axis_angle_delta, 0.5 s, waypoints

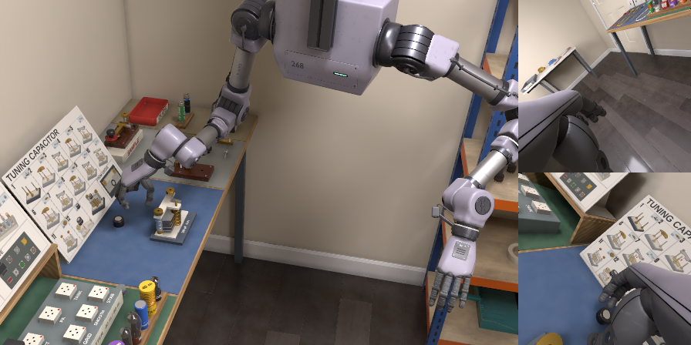R 375 -417 105, 0 0 -100, 62 -78 0, 44, tips 15 17 124, 23 76 125, 5 76 125, -11 40 66, -27 37 59. L 328 448 126, 0 0 -100, -100 0 0, 96, tips 15 12 123, 26 -105 124, 5 -106 125, -16 -106 122, -40 -102 103. Base. Camera 1492 469 1158, -76 -34 -56, -43 90 4

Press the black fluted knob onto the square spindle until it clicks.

right position: 0.4 -7.2 -4.4; rotation: 0.08 -0.03 1.00 5.3; gripper: 4.5; thumb: 0.0 0.0 0.0; index: 0.0 0.0 0.0; middle: 0.0 0.0 0.0; ring: 0.0 -0.1 -0.1; little: 0.0 0.0 0.0
left position: 0.1 0.1 0.1; rotation: 0.99 -0.04 0.11 0.1
base: 0.0 0.0 0.0
